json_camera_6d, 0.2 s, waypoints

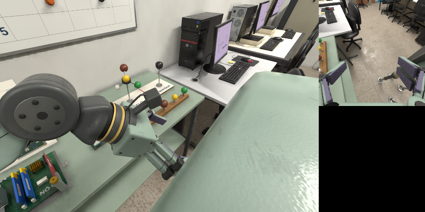R 35 82 321, 71 34 61, 34 60 -73, 120. Base. Head -51 41. Camera 536, 0 -75 -66
{"arm": {"position": [0.035, 0.082, 0.321], "rotation": [0.617, -0.723, -0.312, 0.337, 0.600, -0.726], "gripper": 0.120}, "base": [0.000, 0.000, 0.000], "head": [-0.885, 0.719]}

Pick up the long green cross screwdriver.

{"arm": {"position": [0.035, 0.082, 0.321], "rotation": [0.616, -0.723, -0.312, 0.337, 0.600, -0.725], "gripper": 0.120}, "base": [-0.002, -0.029, -0.019], "head": [-0.885, 0.719]}
